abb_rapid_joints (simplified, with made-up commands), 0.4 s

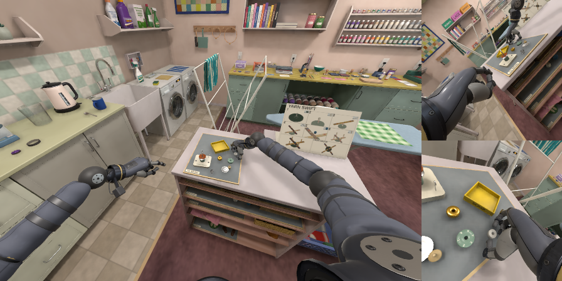R joints 45 43 -48 66 59 -47 12, 662 -345 9, -1 13 -99, 100 6 0, 21, tips 17 22 107, 17 71 108, 6 44 68, -10 40 61, -22 40 55. L joints 43 43 -52 95 80 -40 -25, 585 113 99, 20 -29 -94, -54 77 -35, 0, tips 33 -78 95, 29 -109 121, 6 -40 64, -9 -37 59, -22 -37 54. Torso joints 788. Base. Head -17 40. Camera 132 -25 629, 73 -23 -64, -29 -96 0
T_ROB_R: MoveAbsJ [45.3,43.4,-48.0,66.2,59.3,-46.9,11.6], v10, fine, tool0;
T_ROB_R: g_MoveTo 20.6;
T_ROB_R: Set_thumb [16.9,21.5,106.5];
T_ROB_R: Set_index [17.5,70.6,108.2];
T_ROB_R: Set_middle [6.1,43.6,68.2];
T_ROB_R: Set_ring [-10.1,39.9,60.9];
T_ROB_R: Set_little [-21.9,40.5,55.4];
T_ROB_L: MoveAbsJ [43.4,43.5,-52.3,94.8,79.6,-39.5,-25.1], v10, fine, tool0;
T_ROB_L: g_MoveTo 0.0;
T_ROB_L: Set_thumb [32.6,-77.9,94.8];
T_ROB_L: Set_index [28.6,-109.4,121.4];
T_ROB_L: Set_middle [5.6,-39.8,64.3];
T_ROB_L: Set_ring [-9.4,-37.1,58.7];
T_ROB_L: Set_little [-21.7,-37.4,54.3];
Set_torso [787.5];
Set_base [0.0,0.0,0.0];
Set_head [-17.1,40.0];

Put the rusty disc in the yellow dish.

T_ROB_R: MoveAbsJ [45.8,44.1,-47.7,67.7,59.2,-48.1,12.3], v30, fine, tool0;
T_ROB_R: g_MoveTo 31.2;
T_ROB_R: Set_thumb [15.1,14.1,108.6];
T_ROB_R: Set_index [15.4,79.4,109.2];
T_ROB_R: Set_middle [6.1,43.7,73.1];
T_ROB_R: Set_ring [-10.1,39.3,64.4];
T_ROB_R: Set_little [-21.8,40.5,57.0];
T_ROB_L: Set_thumb [32.6,-78.5,94.8];
T_ROB_L: Set_index [29.0,-109.6,121.9];
T_ROB_L: Set_middle [5.6,-39.8,64.2];
T_ROB_L: Set_ring [-9.4,-37.2,58.6];
T_ROB_L: Set_little [-21.6,-38.0,54.0];
Set_head [-17.0,40.0];
